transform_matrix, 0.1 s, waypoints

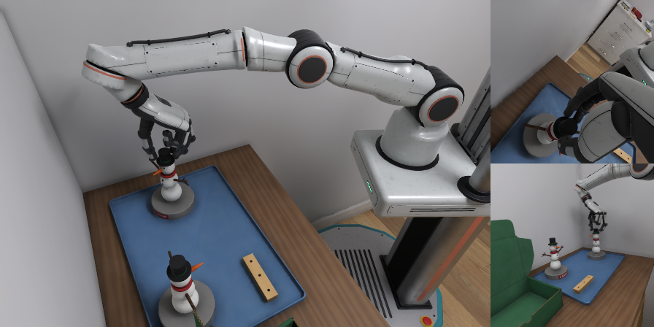R 740 33 215, 15 9 -99, -85 -49 -17, 38, tips 21 36 177, 34 96 178, 9 96 178, -14 58 86, -31 56 78. Base. Camera 544 743 814, -2 -74 -67, -100 2 1
matrix: 0.500 -0.853 0.149 0.740 -0.866 -0.493 0.085 0.033 0.001 -0.171 -0.985 0.215; gripper: 0.038; thumb: 0.021 0.036 0.177; index: 0.034 0.096 0.178; middle: 0.009 0.096 0.178; ring: -0.014 0.058 0.086; little: -0.031 0.056 0.078
base: 0.000 0.000 0.000

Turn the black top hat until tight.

matrix: 0.511 -0.847 0.145 0.739 -0.859 -0.504 0.087 0.033 -0.001 -0.169 -0.986 0.215; thumb: 0.021 0.037 0.177; middle: 0.009 0.095 0.178; ring: -0.014 0.056 0.091; little: -0.030 0.056 0.084
